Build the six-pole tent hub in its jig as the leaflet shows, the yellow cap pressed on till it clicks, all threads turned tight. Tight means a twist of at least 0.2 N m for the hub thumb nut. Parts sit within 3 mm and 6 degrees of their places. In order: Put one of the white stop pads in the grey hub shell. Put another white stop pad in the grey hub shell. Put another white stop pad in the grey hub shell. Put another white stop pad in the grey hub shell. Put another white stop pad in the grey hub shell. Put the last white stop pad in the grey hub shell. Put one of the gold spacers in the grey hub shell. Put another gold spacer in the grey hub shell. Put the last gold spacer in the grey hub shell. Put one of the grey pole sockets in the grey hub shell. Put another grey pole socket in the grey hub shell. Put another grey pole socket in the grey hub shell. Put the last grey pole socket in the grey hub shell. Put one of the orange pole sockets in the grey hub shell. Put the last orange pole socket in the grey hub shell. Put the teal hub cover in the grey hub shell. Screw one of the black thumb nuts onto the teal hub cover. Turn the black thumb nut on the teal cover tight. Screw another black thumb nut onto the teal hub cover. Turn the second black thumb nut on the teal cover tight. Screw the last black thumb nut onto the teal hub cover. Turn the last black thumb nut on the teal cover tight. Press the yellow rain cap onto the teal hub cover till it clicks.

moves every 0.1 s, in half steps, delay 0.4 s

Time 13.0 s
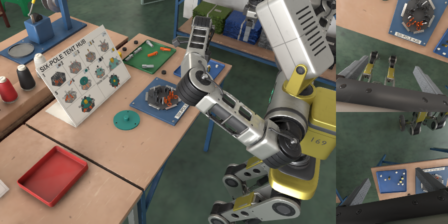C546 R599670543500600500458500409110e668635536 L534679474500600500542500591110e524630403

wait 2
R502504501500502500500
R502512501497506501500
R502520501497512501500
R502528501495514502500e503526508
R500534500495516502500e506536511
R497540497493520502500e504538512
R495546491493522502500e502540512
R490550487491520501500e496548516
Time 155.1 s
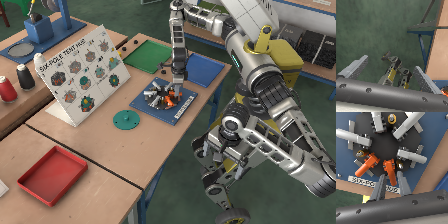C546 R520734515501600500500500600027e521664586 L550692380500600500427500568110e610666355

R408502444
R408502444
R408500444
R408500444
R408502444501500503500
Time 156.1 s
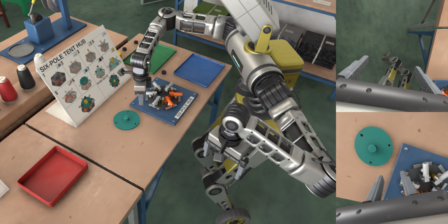C546 R475727487501600501500499600040e505662551 L550692380500600500427500568110e610666355

R489546496
R496528500
hold
R500502500
hold
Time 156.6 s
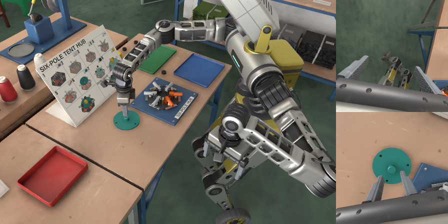C546 R463736479500600500500500600040e504668537 L549692380500600500427500568110e610666355

hold
R500516500
R500532500
R502538501501502498500
R500534500
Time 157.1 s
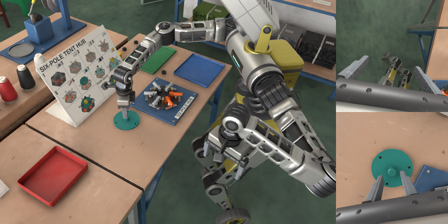C546 R463737479500600500500500600040e504669537 L550692380500600500427500568110e610666355

R500524500
R499512502500500500460
R500504500
hold
hold
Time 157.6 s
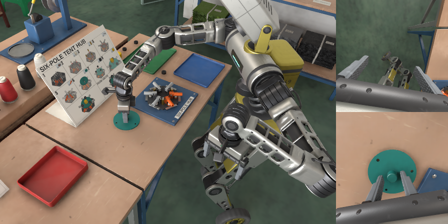C546 R463746479501600500500500600040e505674535 L550692380500600500427500568110e610666355

R500498500
R500484500
R500466500
R500440500
R503420503500498500500
R516418513500488500500
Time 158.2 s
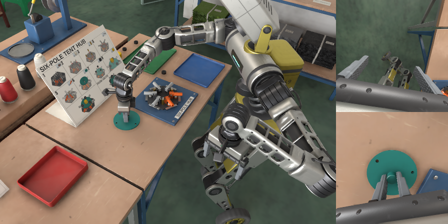C546 R463745479501600500500500600023e505673535 L549692380500600500427500568110e610666355

R532432528500476500500
R551462546500460500500e508468572 Le500502500
R567486559501450498500
R574498564501446498500
R576500564501444498500
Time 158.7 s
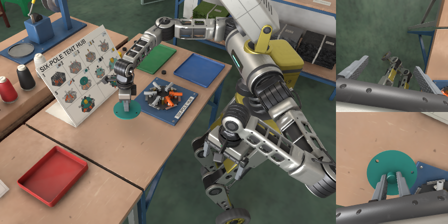C546 R466726482500600500491500600023e504663543 L550692380500600500427500568110e610666355

R576502564501444498500
R574502564501444498500
R572502563501444498500
R571502560501446498500
R559508551500454500500
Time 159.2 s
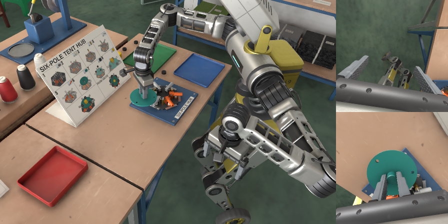C546 R486725499499600500444500583023e510660567 L549692380500600500427500568110e610666355

R547514540500466500500
R528520522501480498500
R512520509501490498500
R505514504
hold
